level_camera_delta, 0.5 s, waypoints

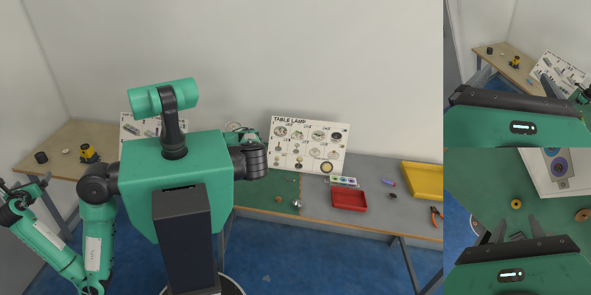R -248 1065 1122, 0 100 -2, 57 2 82, 50. L -748 771 779, -24 21 95, 94 -19 28, 110. Base. Camera 1945, -1 62 78, 100 2 0

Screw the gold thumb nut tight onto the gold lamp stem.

R480542515500500500500 L499500500500500500500 B500500500
